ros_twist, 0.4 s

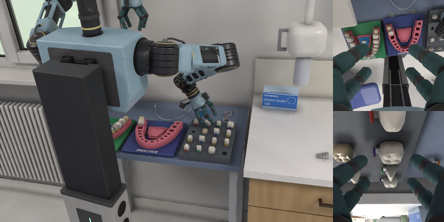R 449 -256 65, 7 -50 -86, 99 14 0, 54, tips 18 -34 131, 19 36 131, -19 35 131, -19 -35 131. L 432 61 480, 0 0 -100, 0 -100 0, 50, tips 19 33 131, 19 -33 131, -19 -33 131, -19 33 131. Base. Camera -851 -679 913, 78 38 -50, 40 -91 -8

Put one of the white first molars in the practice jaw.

right_twist: {linear: {x: 0.002, y: 0.001, z: -0.014}, angular: {x: 0.00, y: 0.00, z: 0.00}}
right_gripper: {position: 0.039}
right_thumb: {thumb_x: 0.000, thumb_y: 0.014, thumb_z: 0.000}
right_index: {index_x: 0.000, index_y: -0.014, index_z: 0.000}
right_middle: {middle_x: 0.000, middle_y: -0.013, middle_z: 0.000}
right_ring: {ring_x: 0.000, ring_y: 0.013, ring_z: 0.000}
left_twist: {linear: {x: 0.000, y: 0.000, z: 0.000}, angular: {x: 0.00, y: 0.00, z: 0.00}}
left_gripper: {position: 0.050}
left_thumb: {thumb_x: 0.000, thumb_y: 0.000, thumb_z: 0.000}
left_index: {index_x: 0.000, index_y: 0.000, index_z: 0.000}
left_middle: {middle_x: 0.000, middle_y: 0.000, middle_z: 0.000}
left_ring: {ring_x: 0.000, ring_y: 0.000, ring_z: 0.000}
cmd_vel: {linear: {x: 0.000, y: 0.000}, angular: {z: 0.000}}
